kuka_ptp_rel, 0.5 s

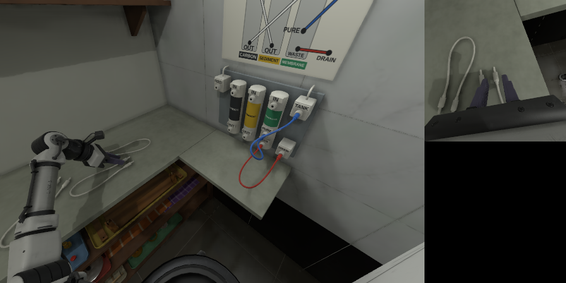R joints -68 68 60 81 -91 -92 52, 801 213 60, 30 -51 -80, -86 -50 0, 30. Torso joints 573. Base. Head -19 41. Camera 250 -27 553, 72 -24 -66, -32 -95 0

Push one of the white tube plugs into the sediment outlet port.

PTP_REL {A1 0.81, A2 -1.22, A3 0.55, A4 -2.03, A5 1.30, A6 1.09, A7 1.98}
